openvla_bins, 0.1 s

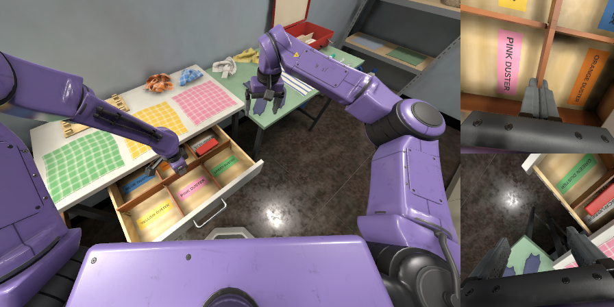R 114 -160 570, 0 53 85, -100 7 -4, 94. L -201 71 640, 0 53 85, -63 -66 41, 5. Base. Camera 650, 0 -53 -85

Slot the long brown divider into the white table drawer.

128 128 128 128 128 128 254 128 129 130 128 128 128 0 128 128 128
